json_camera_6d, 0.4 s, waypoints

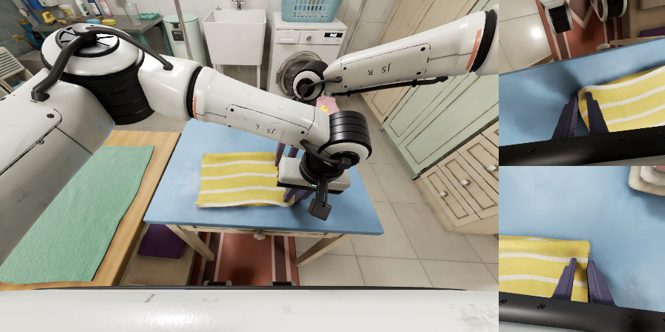R 108 -12 536, -6 61 79, 100 10 0, 23. L 117 87 457, -5 48 88, -99 -13 2, 18. Base. Head 0 52. Camera 1229, 0 -62 -79
{"right": {"position": [0.108, -0.012, 0.536], "rotation": [0.076, -0.787, 0.612, 0.995, 0.098, 0.003], "gripper": 0.023}, "left": {"position": [0.117, 0.087, 0.457], "rotation": [-0.121, 0.869, -0.480, -0.991, -0.129, 0.016], "gripper": 0.018}, "base": [0.000, 0.000, 0.000], "head": [0.001, 0.909]}

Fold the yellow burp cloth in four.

{"right": {"position": [0.106, -0.011, 0.538], "rotation": [0.076, -0.786, 0.613, 0.995, 0.103, 0.009], "gripper": 0.018}, "left": {"position": [0.116, 0.089, 0.459], "rotation": [-0.121, 0.866, -0.485, -0.991, -0.129, 0.018], "gripper": 0.018}, "base": [0.000, 0.000, 0.000], "head": [0.001, 0.909]}
